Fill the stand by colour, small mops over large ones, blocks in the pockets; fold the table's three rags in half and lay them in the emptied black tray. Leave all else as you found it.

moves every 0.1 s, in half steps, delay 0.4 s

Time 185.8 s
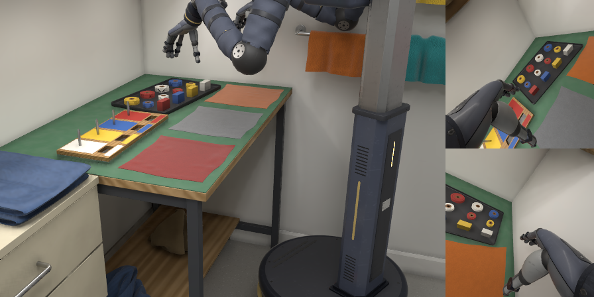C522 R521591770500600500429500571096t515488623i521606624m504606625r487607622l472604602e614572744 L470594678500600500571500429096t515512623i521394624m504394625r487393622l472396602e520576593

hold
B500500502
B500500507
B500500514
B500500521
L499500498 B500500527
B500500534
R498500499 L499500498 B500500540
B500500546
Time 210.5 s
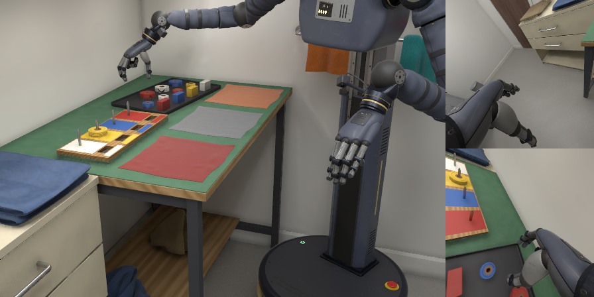C522 R421622720500600499406500466069t515504624i523589625m506589626r490540566l479539560e521569742 L573621516500600500570500572096t515512623i521394624m504394625r487393622l472396602e657603567

R506540544502498499500
R505552526
R503558512
R501554504
R500546500
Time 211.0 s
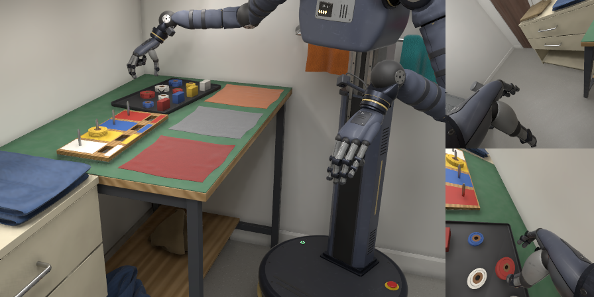C522 R425626742500600500407500464069t515504624i523589625m506589626r490540566l479539560e524570743 L573621517500600500570500572096t515512623i521394624m504394625r487393622l472396602e657603567

R500538500
R500532500
R499526498
R499514498
R502504499
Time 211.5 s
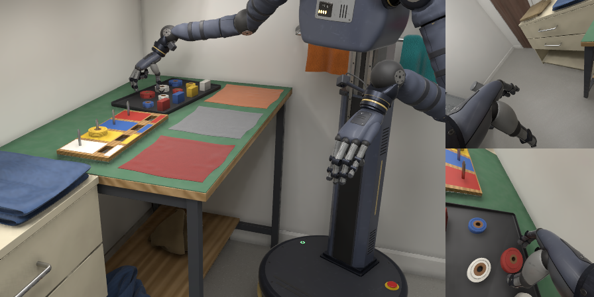C522 R426640745501600500407501463069t515504624i523589625m506589626r490540566l479539560e522575739 L573621516500600500570500572096t515512623i521394624m504394625r487393622l472396602e657603567

hold
Rt500505500i500495500m500495500
hold
Rt500505500i500495500m500495500
Rt500504500i500495500m500495500
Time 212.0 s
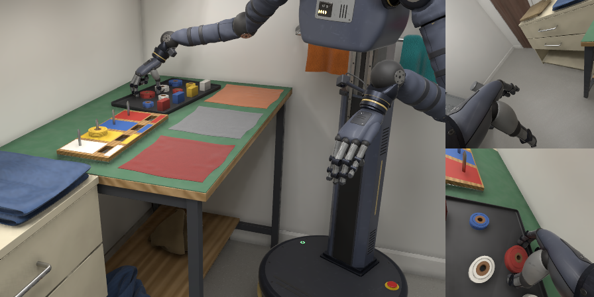C522 R426645744501600500407501463069t515504624i523589625m506589626r490540566l479539560e521577737 L573621516500600500570500572096t515512623i521394624m504394625r487393622l472396602e657603567

Rt500504500i500495500m500495500
Rt500504500i500495500m501495500
Rt500504500i500495500m501494500
Rt500503500i500499500m500498499
Rt500512499i500496499m500495498r500501498l500501498
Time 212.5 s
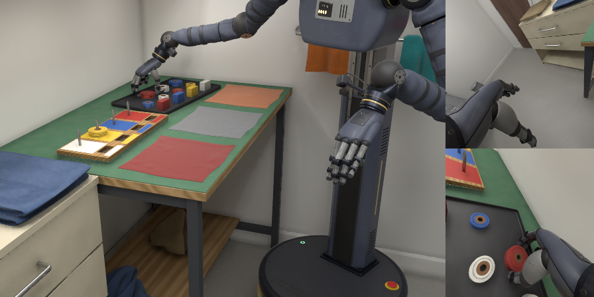C522 R426645744501600500407501463056t515511624i523582625m506582626r490540566l479539560e521577737 L573621516500600500570500572096t515512623i521394624m504394625r487393622l472396602e657603567

Rt501521497i499492499m499492497r500500497l501500497
Rt501523497i499490499m500490498r500500497l501500497
Rt501523496i499489498m500488497r500500497l501500497
Ri499488498r500500497
Rr500500497l500500498
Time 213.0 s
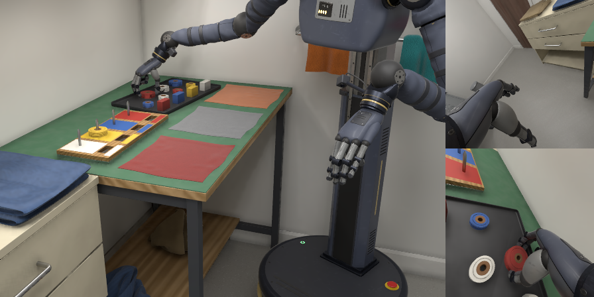C522 R426645744501600500407501463051t515512624i524579625m506579625r490540565l479539559e521577737 L573621516500600500570500572096t515512623i521394624m504394625r487393622l472396602e657603567

Ri499489499r500500497l500500498
R500492500
R500476500r499501497l500501498
R500454500
R500436500e511470526
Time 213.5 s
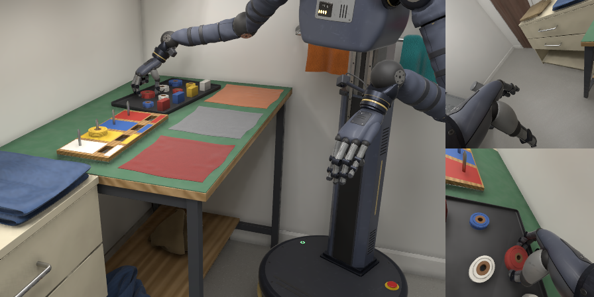C522 R426645744501600500407501463050t515514624i524578625m506579625r491540560l479539554e521577737 L573621516500600500570500572096t515512623i521394624m504394625r487393622l472396602e657603567

R498420494t502522496r500501499l500501499e512464528
R499412482e511464526
R497420459500504500500
R495442431500510500500r500502499l500501499
R493466410500514500500
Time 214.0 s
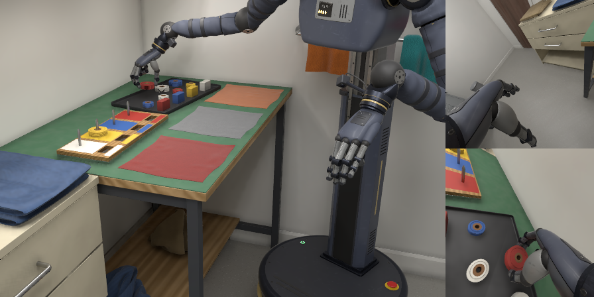C522 R426633744501600500407501463050t515514624i524578625m506579625r490541557l479540552e523573741 L573621517500600500570500572096t515512623i521394624m504394625r487393622l472396602e657603567

R493486402500516500500
R492496398498514501500
R492500398498514501500
R492500398498514499500
R494498398498514499500
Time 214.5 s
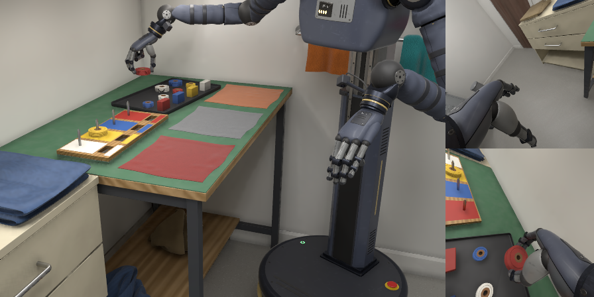C522 R424618728500600501404501471050t516514624i524579625m506579625r490543556l478542551e526567745 L573621516500600500570500572096t515512623i521394624m504394625r487393622l472396602e657603567

R495498400500514500500
R493498400500514500500
R493498400500516500500
R493500402498518501500e442498464
R496512418498514501500
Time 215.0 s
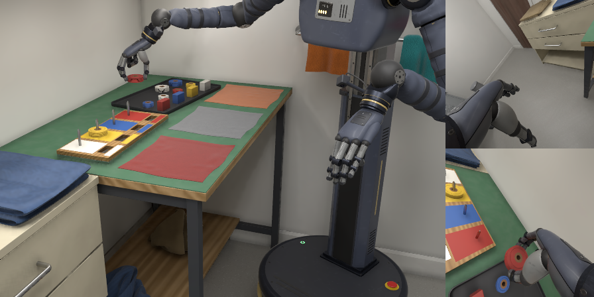C522 R422618700501600500401501483050t516514624i524579625m506579625r490543556l478542551e519569742 L573621516500600500570500572096t515512623i521394624m504394625r487393622l472396602e657603567

R497530445
R500538471
R501532489
R501522498
hold
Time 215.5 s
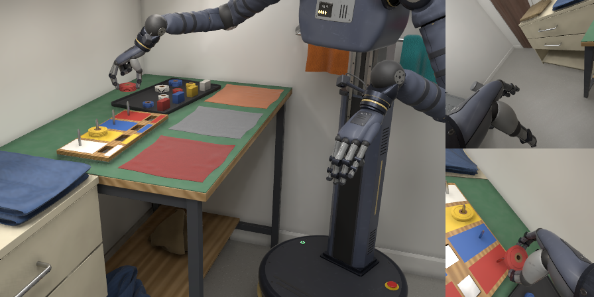C522 R420621675501600500400501497050t516514624i524579625m506579625r490543556l478542551e503570731 L573621516500600500570500572096t515512623i521394624m504394625r487393622l472396602e657603567

hold
hold
R501504502
R501510502
R501514502
